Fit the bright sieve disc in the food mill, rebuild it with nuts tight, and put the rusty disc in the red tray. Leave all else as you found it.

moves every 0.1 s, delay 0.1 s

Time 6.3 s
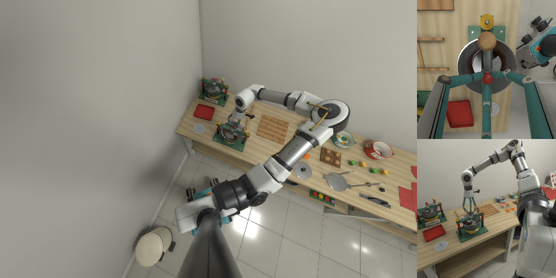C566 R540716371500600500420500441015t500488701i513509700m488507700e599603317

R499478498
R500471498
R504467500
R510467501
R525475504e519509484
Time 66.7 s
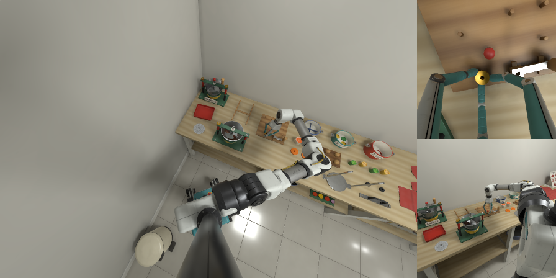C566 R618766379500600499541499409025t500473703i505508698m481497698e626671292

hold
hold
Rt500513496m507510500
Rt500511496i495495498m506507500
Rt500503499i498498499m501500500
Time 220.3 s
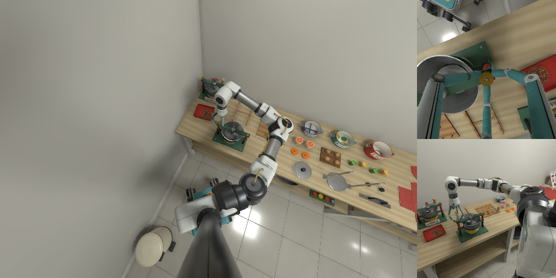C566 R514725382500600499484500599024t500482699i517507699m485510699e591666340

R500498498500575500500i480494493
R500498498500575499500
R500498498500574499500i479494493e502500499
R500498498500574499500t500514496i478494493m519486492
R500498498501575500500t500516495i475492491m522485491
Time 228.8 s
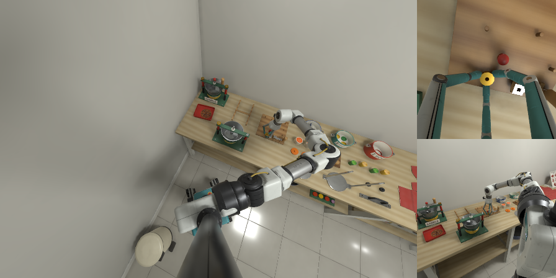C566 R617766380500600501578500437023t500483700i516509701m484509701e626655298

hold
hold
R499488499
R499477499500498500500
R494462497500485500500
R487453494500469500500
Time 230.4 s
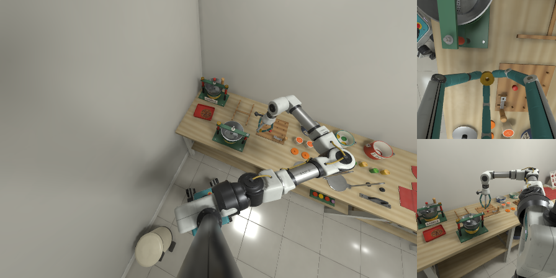C566 R586725368500600501572499570023t500483699i516509701m485509700e629646290

R450473482499444500500
R455483484500444500500
R468498487499444500500
R480510492499447500500
R491512495499462500500
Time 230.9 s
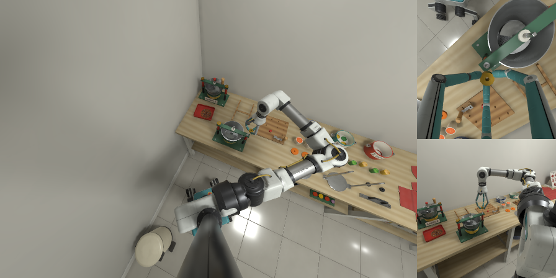C566 R566715361500600500488500599023t500483699i516509701m485509700e627650297

hold
hold
hold
hold
R500502499
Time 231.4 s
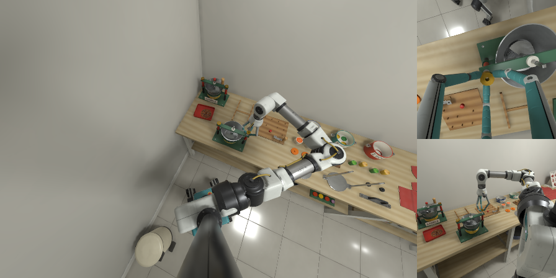C566 R565718360500600500463500593023t500483699i516509701m485509700e627650297

R500505498
R500508498
R499509498
R499509499
R499508499
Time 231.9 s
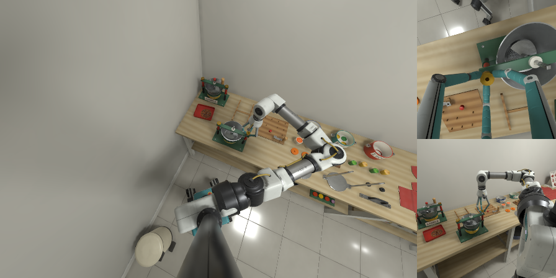C566 R565721360500600500463500593023t500483699i516509701m485509700e627650297

R499505499
hold
R499499499
Rt500503501i495498499m504499499
Rt500505501i492497498m506499499
R499499499501504500500t500507501i489496497m508498498
R499500499501524500500t500510499i486494495m511496497
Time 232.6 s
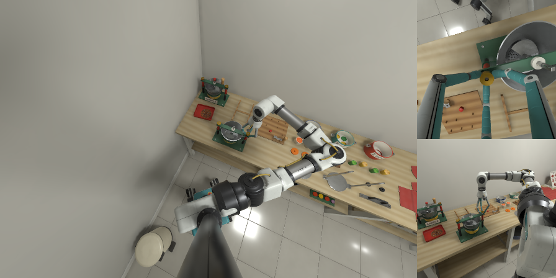C566 R565723360500600500463500593025t500482701i517509701m484509700e627650297

R499500499501547500500t500512497i484492494m513494496
R499500499500565500500t500513494i481491493m515493495
R499500499500573500500
R499500499500575500500
R499499499500575500500
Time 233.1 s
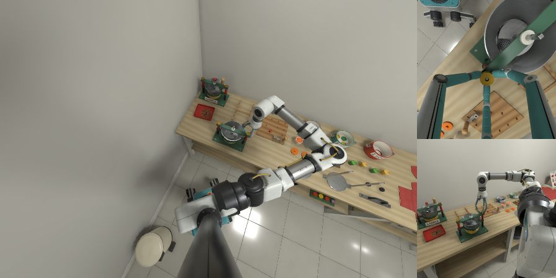C566 R565723360500600500526500596023t500483700i516509700m484510700e627650297

R499499499500575500500t500503500i495497499m504497499
R499499500500574500500t500504499i492495498m506495498
R499499499500574500500t500506498i490494497m508494497
R498500499500574500500t500509497i486493496m511493496
R498499499500575500500t500511496i484492495m513492495
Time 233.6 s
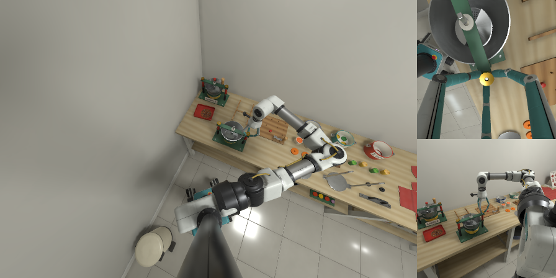C566 R565723360500600500598500520024t500482700i517509700m484509700e627650297

R499499500500575500500t500513495i481492493m515491494
R499499500500575500500
R499499500500574499500
R499499499500574499500t500502500i497497499m504499499
R499499499500574500500t500503501i495495499m507499499
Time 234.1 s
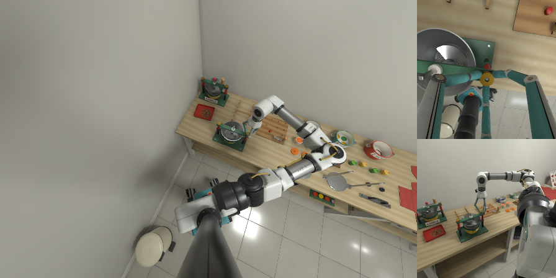C566 R565724361500600500562500422023t500483699i515510700m484508700e627650297

R499499499501574500500t500505501i493493498m509498498
R500499499500574500500t500508500i489492497m512496498
R500500499500574500500t500510497i484492495m513493496
R501500499500575500500t500512495i480492493m513491495
R501500499500575500500
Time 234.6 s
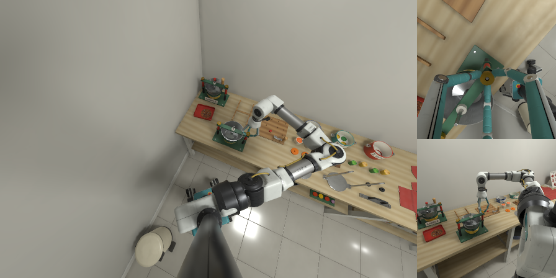C566 R565724361500600500460500409024t500483702i518508701m486510701e627650297

R500499498500575500500
R500499498500574500500
R499499498500574500500t500502499i493498498m503497498
R499499498500574500500t500504498i490496497m504495497
R499499498500570500500t500505498i487495496m506493497
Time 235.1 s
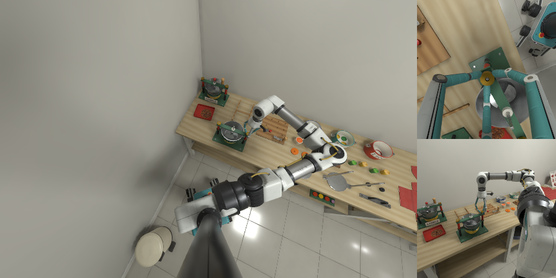C566 R565724361500600500400500505024t500482700i517509700m484510700e627650297

R499499499500550500500t500508497i484494495m509492496
R499499499500527500500t500510497i482493494m512492496
Rt500512497i480491493m515492496
hold
hold
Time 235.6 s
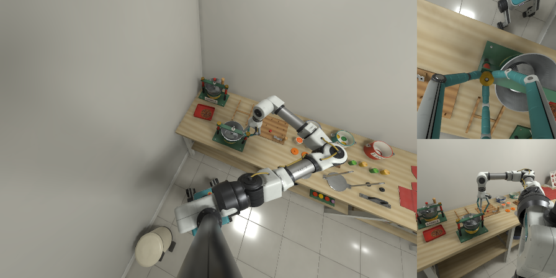C566 R565724360500600500418500557023t500482700i516510700m484508700e627649297

Rt500502500i498498500m502500500
R499499499500495500500t500501500i499499500m501500500
R499499499500475500500t500500499i500501500m500500499
R499499499500451500500t500499499i500501499m499500499
R499499499500434500500t500498499i501500499m499501499
R499498499500427500500t500498500i502500499m499502500
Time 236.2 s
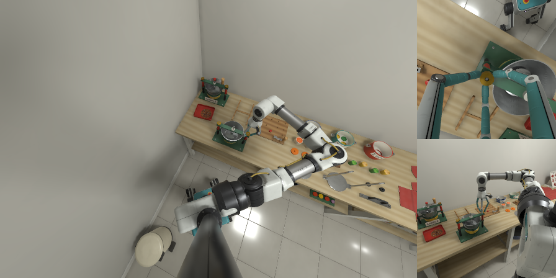C566 R565724361500600500407500536027t500481700i517512700m482508700e627649297

R499498498500426500500t500496500i504501500m496503500
R499498498500425500500i503501500m497503500
R498499498500425500500t500498500m499502500
R498498499500425500500i500499500
R498499499500425500500
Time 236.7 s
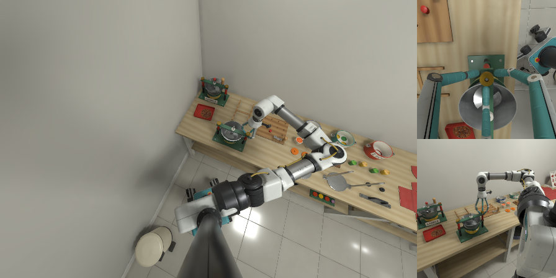C566 R565724360500600499425499434035t500476700i521512700m479511700e627650297

R499498499501425500500
R499499498501425500500
R500498498501425500500
R499499498500425500500
R499499499500425500500
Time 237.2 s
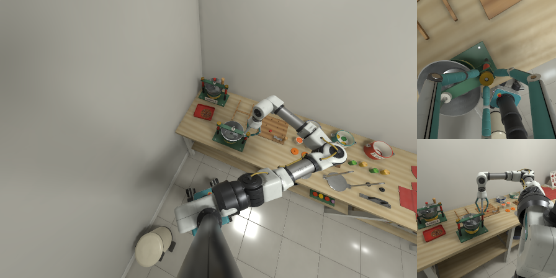C566 R565724360500600500525500403035t500476700i521512700m479511700e627649297

R499499499500425500500
R499498499500425500500
R499498499500425500500
R499499499500425500500
R499499499500425500500
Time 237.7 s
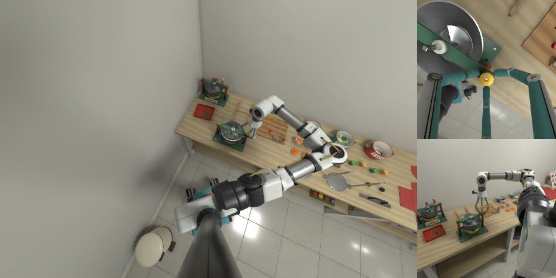C566 R565724360500600500598500479035t500476700i521512700m479511700e627649297

R499499499500425500500
R499498498500425500500
R499498499500425500500
R499498499500426500500
R499499499500426500500
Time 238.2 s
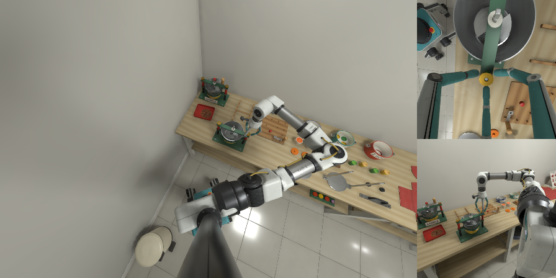C566 R565724360500600500562500578035t500476700i521512700m479511700e627649297

R499499499500425500500
R499499499500429500500
R499498499500449500500
hold
hold
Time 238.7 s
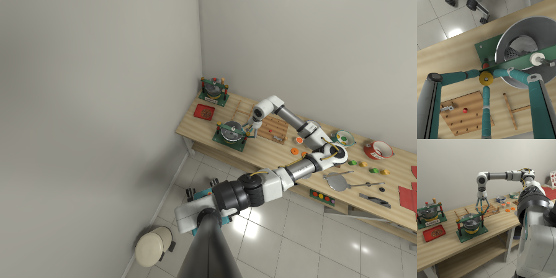C566 R565724361500600500465500594035t500476700i521512700m479511700e627649297

R499499498
R499499498500500500500
Rt500503500i497498500m503499500
Rt500505500i495497500m505498500
Rt500505500i495497500m505498500
Rt500505500i495497500m505497500
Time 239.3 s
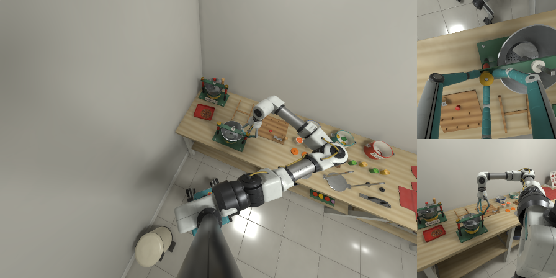C566 R565724360500600500458500591028t500480700i518510700m483510700e627649297

R499499499500505500500t500501500i497499499m502499499
R499499499500525500500t500506498i491495497m508495497
R499499499500549500500t500511496i484491494m515491494
R499499499500566500500t500512496i484491494
R499498499500573500500t500509497i487493495m511491496
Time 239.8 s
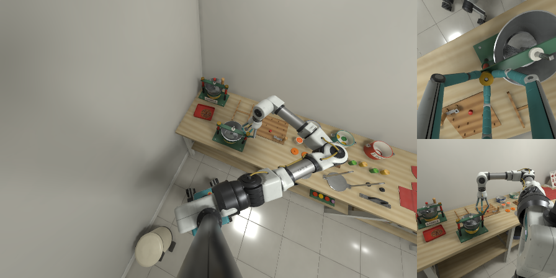C566 R565724360500600500491500600024t500482699i516509700m485510699e627649297

R499498499500574500500m510491496
R499498499500575500500
R499498499500575500500
R499498498500575500500
R499498499500575500500
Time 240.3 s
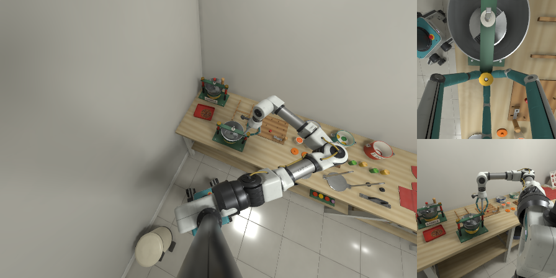C566 R565724360500600500584500554024t500481699i516509699m485510699e627648297

R499498499500575500500
R498498499500575500500
R498498499500575499500
R498498499500575499500
R499498499500575499500
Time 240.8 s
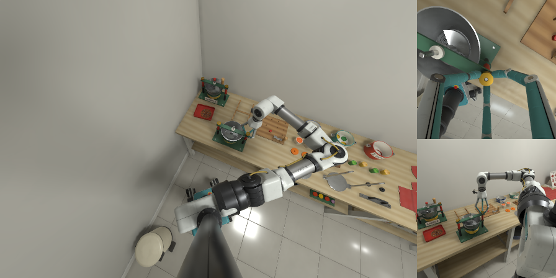C566 R565724360500600500586500449024t500482699i516509699m485510699e627648297

R499498499501575500500t500510497m511490495
R499498499501575500500t500511497i486491495m513489495
R499498499500575500500t500509497i489493496m510490496
R499498499500575500500t500510497i488492495m511490495
R499499500500575500500t500511497i486491495m513489495
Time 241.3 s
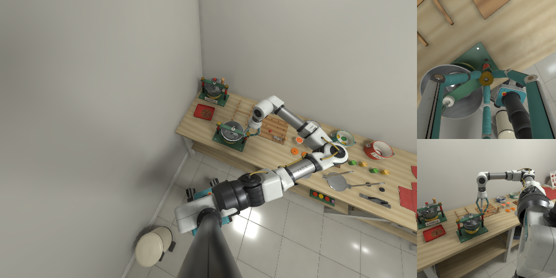C566 R565724360500600500482500402024t500482699i516509699m485510699e627648297

R499498499500575500500t500510497i488492495m511490495
R499498499500575500500t500511497i486491495m513488495
R499498499500575500500t500513496i484490494m515487494
R499498499500575499500t500509497i488493496m510490496
R500498499500575499500t500510497i487492495m511490495
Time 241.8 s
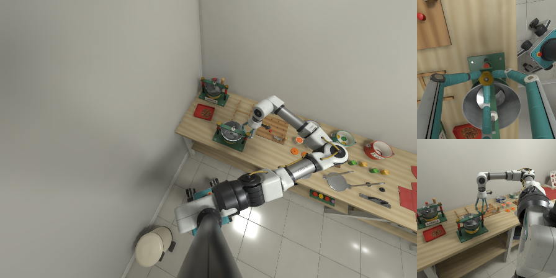C566 R565724360500600500408500462023t500482699i516509699m485509699e627648297

R500499499500575500500
R500499499500571500500t500509498i488493496m510490496
R500498499500550500500t500511497i486492495m511489495
R500498499500527500500t500512496i485491494m513488494
Rt500514495i483489493m515487493
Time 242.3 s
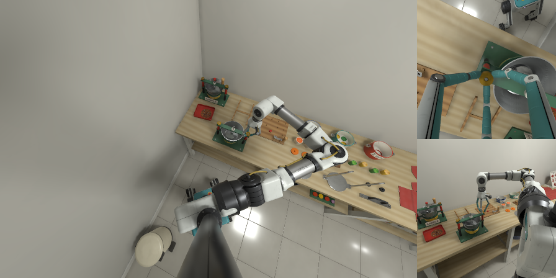C566 R565724360500600500416500554024t500482699i516509699m485509699e627648297

hold
Rm514487494
Rt500510497i487492495m511490495
Rt500503499i496497499m504497499
R499498499500495500500t500499500i501500500m499500500
R499498498500475500500t500499500i501501500m499500500
R499499498500451500500t500498500i501501500m498500500
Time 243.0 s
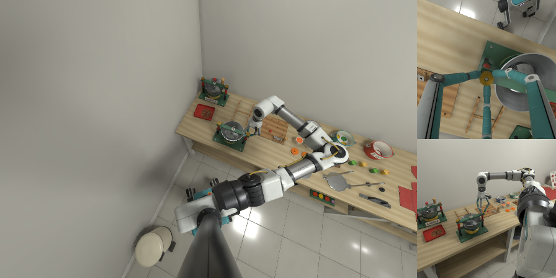C566 R565724360500600500416500555026t500481699i518510700m484510699e627648297

R499499498500433500500t500498500i502500500m498501500e501502500
R499499499500427500500t500498500i502500500
R498499499500425500500t500499500
R499499498500425500500
R499498498500425500500i500501500m499501500
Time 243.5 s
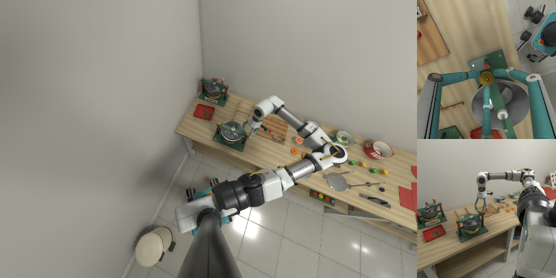C566 R565724360500600499407500462031t500478699i520511700m482511699e627649297

R499498498501425500500t500499500m498501500
R499498499501425500500
R499499499501425500500m499500500
R499499499500425500500
R499499498500425500500
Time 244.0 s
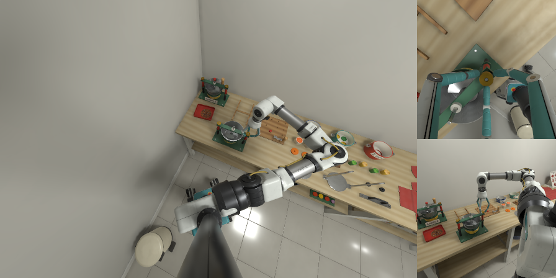C566 R565724360500600500493500400033t500477699i520511700m480512700e627648297

R499499498500425500500
R499498499500425500500
R498498499500425500500
R498498499500425500500
R499499499501426500500
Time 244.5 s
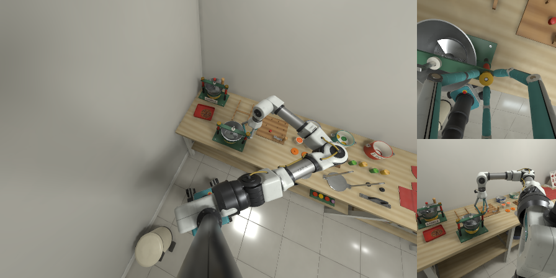C566 R565724360500600500586500449033t500477699i520512700m480512700e627648297

R499499499501426500500
R499499499500425500500
R499499498500425500500
R499499499500425500500
R499498498500425500500
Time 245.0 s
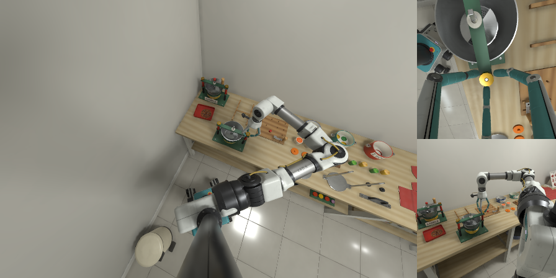C566 R565724360500600500584500554033t500477699i520512700m480512700e627648297

R499498498500425500500
R499498499500425500500
R499499499500425500500
R499499499500429500500
R499499499500450500500
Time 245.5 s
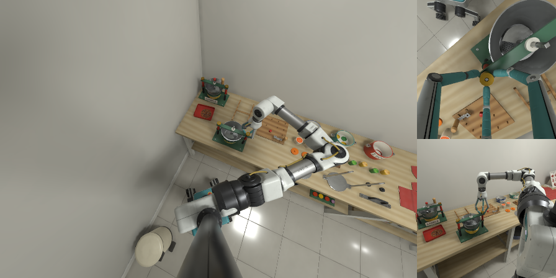C566 R565724360499600500490500599033t500477699i520512700m480512700e627648296

R499498499500473500500
R499498499
hold
hold
R499499499500501499500t500502501i496498500m502498500
Rt500504501i495497500m504497500
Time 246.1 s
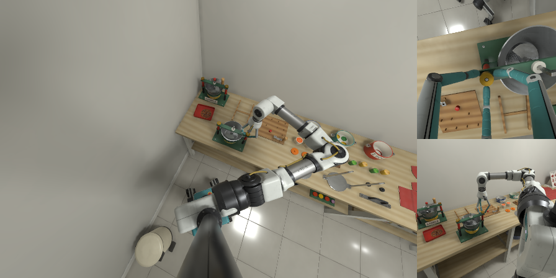C566 R565724360499600500457500590033t500477699i520512700m480512700e627648297

Rt500504500i495497499m504497500
R499499499500505500500t500506500i499499499m505498500
R499499499500526500500t500502499i497498498m502499499
R499499499500549500500t500507498i490494497m508496497
R499499499500566500500t500510496i484492495m512492495
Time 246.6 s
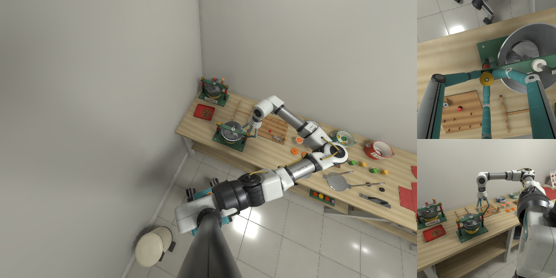C566 R565724360500600500465500594026t500481700i518510700m484510700e627648297

R499498499500573500500
R500498499500575500500i485495496m511491496e502500498
R500498499500575500500i485496496
R499498499500575499500i483495495m512490495
R500498498500575499500t500511496i482495494m514490494
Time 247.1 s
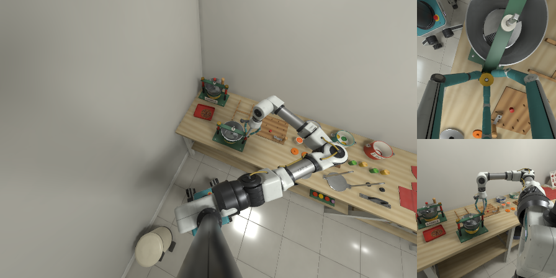C566 R565724360500600499563501578024t500482699i517508700m484509699e627649297

R499498498500575499500t500513496i481494494m516490494
R500498498501575500500t500513496i480493493m517489493
R500498498501575500500
R500498498500575500500
R499498498500575500500i480494493
